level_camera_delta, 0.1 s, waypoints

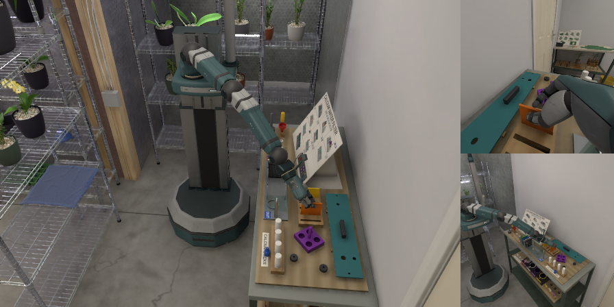R 303 1133 1056, 64 76 -7, -9 -2 -100, 6, tips 15 32 124, 16 61 125, 6 44 74. Base. Camera 1236, -2 63 77, 100 3 0

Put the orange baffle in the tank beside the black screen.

R500500500500500500494t500505500i500496500m500500500 B500500500
